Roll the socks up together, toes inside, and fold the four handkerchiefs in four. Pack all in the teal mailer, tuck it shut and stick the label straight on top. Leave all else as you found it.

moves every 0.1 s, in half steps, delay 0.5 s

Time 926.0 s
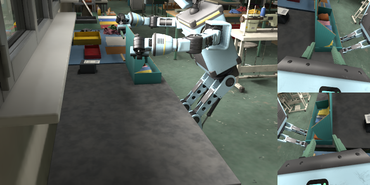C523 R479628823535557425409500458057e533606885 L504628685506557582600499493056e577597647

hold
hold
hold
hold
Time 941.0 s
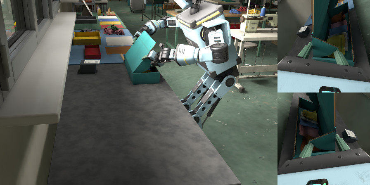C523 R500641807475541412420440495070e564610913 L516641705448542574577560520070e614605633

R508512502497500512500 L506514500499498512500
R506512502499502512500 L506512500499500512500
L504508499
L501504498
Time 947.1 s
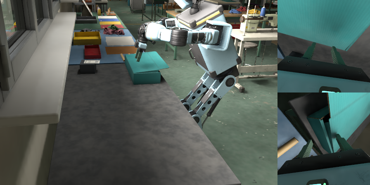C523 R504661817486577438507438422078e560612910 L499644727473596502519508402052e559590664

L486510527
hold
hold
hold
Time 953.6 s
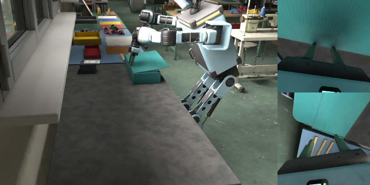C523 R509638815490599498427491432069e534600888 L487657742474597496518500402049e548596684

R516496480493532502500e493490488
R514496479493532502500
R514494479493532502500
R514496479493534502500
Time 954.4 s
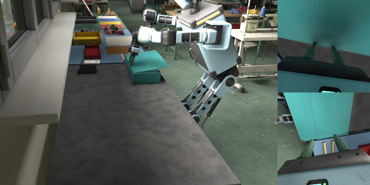C523 R516635806484599495404483476066e531598883 L487657742474597496518500402049e548596684

R516496480496532501500
R514496479496532501500
R514496479493532502500e490488478
R514496479493532502500e491476481
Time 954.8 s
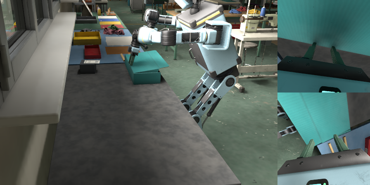C523 R519634802481598495402481498062e529598880 L487657742474597496518500402049e548596684

R514500479491532502500e493472481
R516506475491530502500e491482481
R516508475492528500500
R514508475490528499500
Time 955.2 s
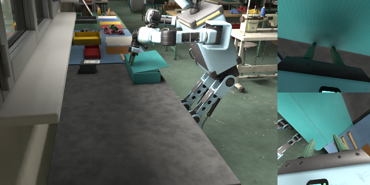C523 R523633797478597496406479526062e526596874 L487657742474597496518500402049e548596684

R514508475489530501500
R516508475489530501500
R516508475492528500500
R514508475492528500500
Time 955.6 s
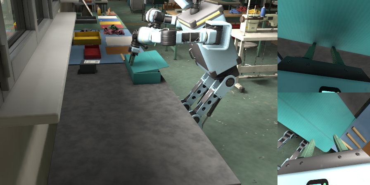C523 R527634792475597495415480548062e524592869 L487657742474597496518500402049e548596684

R514510475491528502500
R516510475489530501500
R516508475489530501500e494486471
R515508477492528500500e496470472
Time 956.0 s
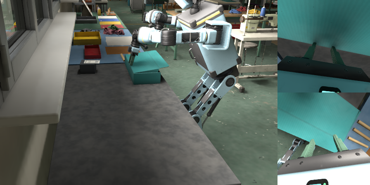C523 R530635787473596494428484567062e522594862 L487657742474597496518500402049e548596684

R515508477492528500500e497478468
R516508475489530501500
R514508475489530501500
R514510475492528500500
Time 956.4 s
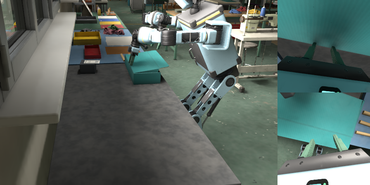C523 R533637782471596493443488581062e521595857 L487657742474597496518500402049e548596684

R516508475492528500500
R515508477491526502500e497488466
R506506487494516500500e501482482
R501502496498506499500e499494498
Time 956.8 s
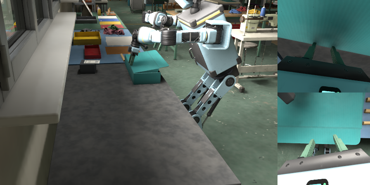C523 R537638777469595493462494592062e520591850 L487657742474597496518500402049e548596684

L500514500
hold
R498502499
R498512499
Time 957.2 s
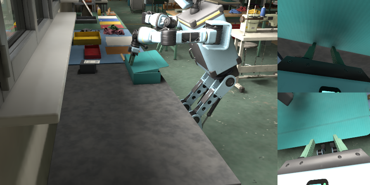C523 R540640772467594494482500598062e519590841 L487657742474597496518500402049e548596684

R500524500
R500530500
R500532500
R500532500
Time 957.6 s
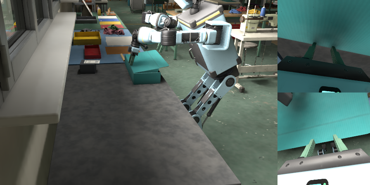C523 R540640772467594494482500598062e519590841 L487657742474597496518500402049e548596684

R500530500
R500528500
R502530501
R502530501
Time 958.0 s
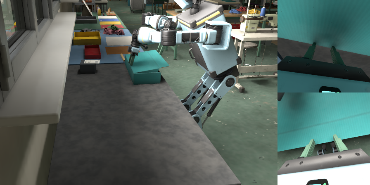C523 R540645772467594494482500598062e519593841 L487657742474597496518500402049e548596684

R502528501
R502528501 L500514500
R502530501500500500497
R500532500e500512500
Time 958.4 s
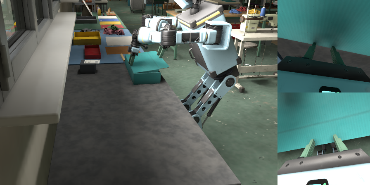C523 R541652772467594494482500598062e519598840 L487657742474597496518500402049e548596684

R498532499
R496528499 L500514500
R496524499
R496522499
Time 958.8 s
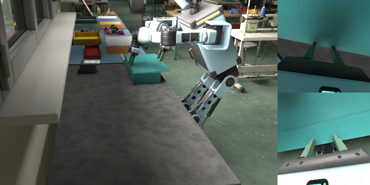C523 R541658772467594495482499598062e519601840 L487657742474597496518500402049e548596684

R496522499
R492524498
R490524497
R488522497
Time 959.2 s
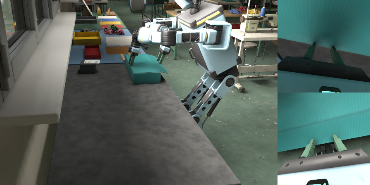C523 R541663772466594495482499598059e519604840 L487657742474597496518500402049e548596684

R487522496
R482518497
R480514496 L500516500
R476512495
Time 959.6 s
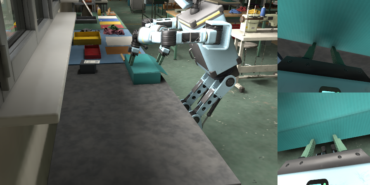C523 R540665772466594495482499598059e519605840 L487657742474596496518500402049e548596684

R476510495
R478508496
hold
hold
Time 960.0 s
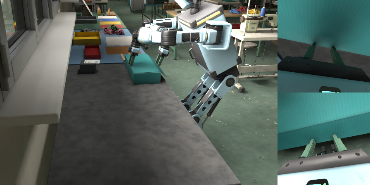C523 R538666772466594495482499598059e519606841 L487657742474596495518500402049e548596684

hold
hold
hold
hold
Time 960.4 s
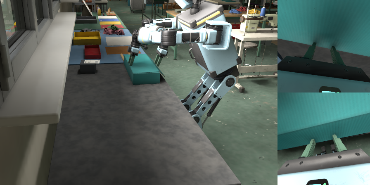C523 R536667772467594495482499598059e519606842 L487657742473596495519500402049e548596684

L503518503
L503522503
L503524503
L503526503
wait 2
R492508498499502498500
R496508499500502494500 L503528503
R498510499498500491500
R502510501499500489500
R506512502501500490500
R506512502501500490500
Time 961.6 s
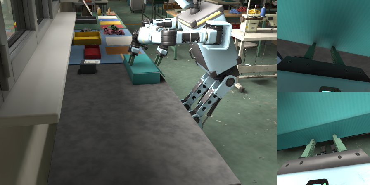C523 R536667772467594495482499598059e519606842 L487657742473596495519500402049e548596684

R508514502500500487500
R508514502500500485500 L503526503
R508512502502500486500
R508510502501500488500e501502504
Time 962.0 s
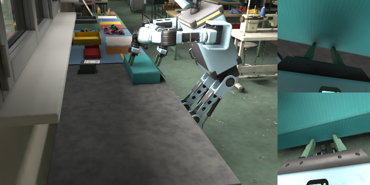C523 R537667772472596495482500598059e519606843 L487657742473596495519500402049e548596684

R508510502501500488500e500502506
R506508502501500488500e500504506
R504508501500500487500
R504508501501500490500
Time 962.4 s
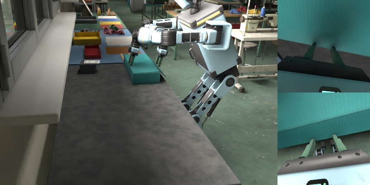C523 R539668772480598496482500598059e519608844 L487657742473596495519500402049e548596684

R502510501
R498514499
R496516501499500498500
R496518501
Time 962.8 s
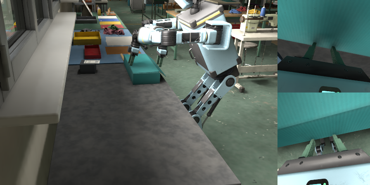C523 R541668772486599498482500598059e519608844 L487657742473596495519500402049e548596684

hold
hold
hold
hold
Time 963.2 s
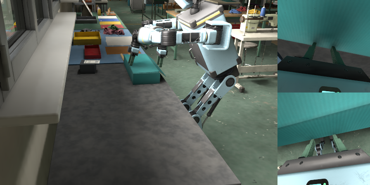C523 R542670773490599498482500598059e519609845 L487657742473596495519500402049e548596684

R492498500
R492494500502502501500
R490490499
R486488498
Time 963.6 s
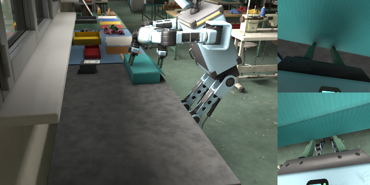C523 R542671773491600498482501598059e520610845 L487657742473596495519500402049e548596684

R482486499
R478486498
R476486495
R474486495
R473484494
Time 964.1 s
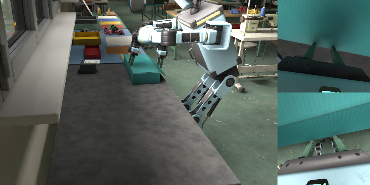C523 R543670773492600498482500598059e520609845 L487657742473596495519500402049e548596684

R473484494 L509530505
R473482494
R473484494 L511530505
R476488495
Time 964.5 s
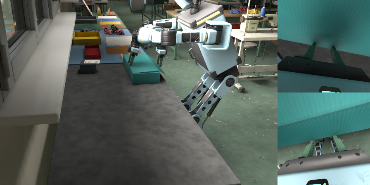C523 R541669773493600499482500598059e519608845 L486657742473596495519500402049e548596684

L512530503
hold
R487496496 L509528505
hold
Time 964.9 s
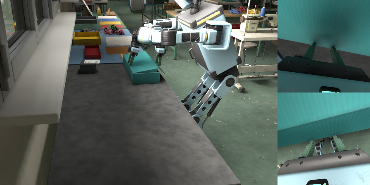C523 R539666772493600499481500598059e519606846 L486657742472596495519501402049e548596684

R487496496
R481492494
R475486493499504504500
R473484494
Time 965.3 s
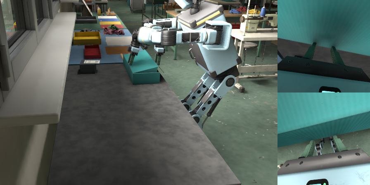C523 R538665772493600499481500598059e519606846 L486656742472596495519501402049e548596684

R473484494
R474484495496504505500
R474484495
R474482495 L510530503
R476482495 L510530503
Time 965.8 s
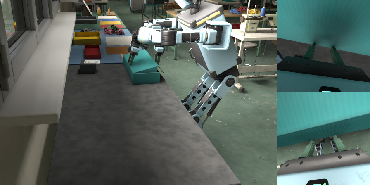C523 R537664772492600499482499598058e519606845 L486656742472596495519501402049e548596684

R478484496499502502500 L509528505
R476484495
R476484495e499482502
R478484496
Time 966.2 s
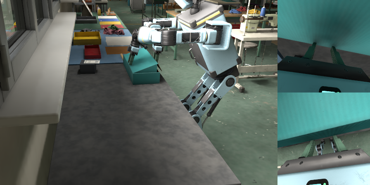C523 R534662771491600498482500598059e519604846 L486656742472596495519501402049e548596684

R480488496 L512530503
R482492497 L512530503
R484492497
R484492497 L511528505
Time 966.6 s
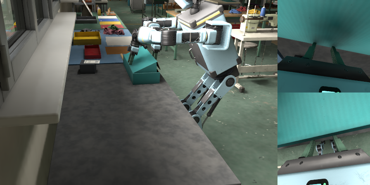C523 R531659771491600499482500598059e519602846 L486656742472596495519501402049e548596684

hold
hold
hold
L514528502
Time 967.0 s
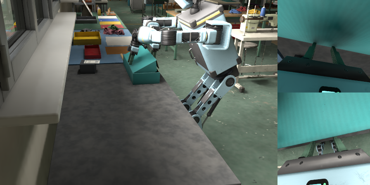C523 R528657770491600499482500598059e519600846 L486655742472596495519501402049e548595684

hold
R490498497
R488500497
R488502497
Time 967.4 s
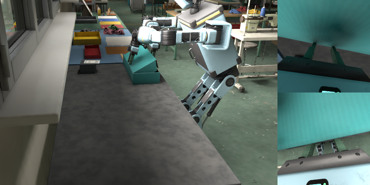C523 R527656770491600499482500598059e519600846 L485655742472596496519501402049e548595684

R491502495
R493502488
R496500478498502501503
R498498470498502501503
R499496468498502501503
R498496470498502501503
